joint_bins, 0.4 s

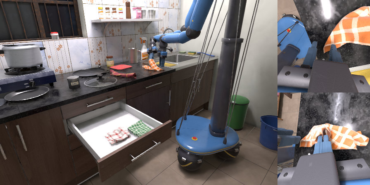R joints 14 14 68 38 -92 -80, 505 -179 889, 1 64 -77, 90 -34 -27, 2. L joints -46 14 72 -3 -84 73, 398 -95 856, 6 2 -100, 45 -89 1, 34. Torso joints 818. Base. Camera 267 1377 1182, 22 -90 -37, -97 -22 -4

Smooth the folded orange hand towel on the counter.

129 131 122 129 127 123 5 122 136 110 129 134 184 91 128 128 128 128
